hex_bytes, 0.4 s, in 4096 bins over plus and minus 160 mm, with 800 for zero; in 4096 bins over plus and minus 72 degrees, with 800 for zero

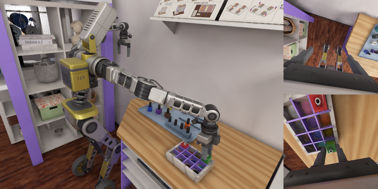R 326 557 559, 10 99 -12, 76 0 65, 32. L -133 294 1365, 0 100 0, 69 0 -72, 110. Base. Camera 628, 2 43 90, 100 -5 0

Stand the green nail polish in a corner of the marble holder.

81A8098C0800800800CC4800800800800800800000800800800
